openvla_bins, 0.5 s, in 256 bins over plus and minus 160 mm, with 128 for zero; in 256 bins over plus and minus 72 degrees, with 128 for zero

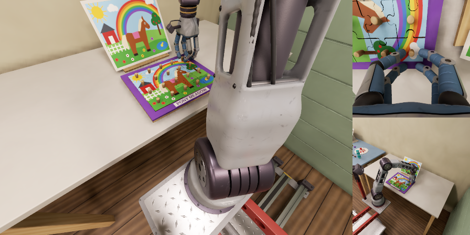R 44 -278 587, 1 62 78, -58 -64 51, 25, tips 19 -18 146, 18 23 146, -18 17 147, -18 -17 147. Base. Camera 328, 0 -61 -79

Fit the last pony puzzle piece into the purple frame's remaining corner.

129 111 106 128 128 128 70 128 122 128 128 131 128 128 133 128 128 123 128 128 128 128
